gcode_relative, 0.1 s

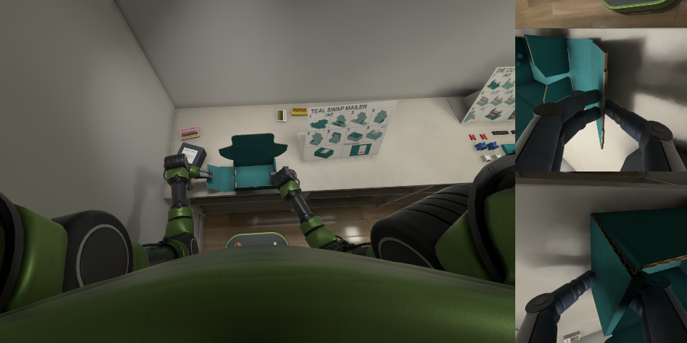R 459 -116 34, 40 32 -86, -16 95 28, 6, tips 0 -13 145, 12 10 146, -12 10 145. L 460 221 64, 12 -57 -81, 6 82 -57, 0, tips 0 9 144, 12 -8 146, -12 -6 145. Base. Camera 91 -2 978, 39 -2 -92, -6 -100 0

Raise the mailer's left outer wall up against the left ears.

T1 G91 G1 X0.0 Y0.0 Z0.0 A0.0 B0.0 C0.0 S0.0
T2 G91 G1 X-0.4 Y-10.6 Z10.4 A3.9 B0.0 C0.5 S0.0
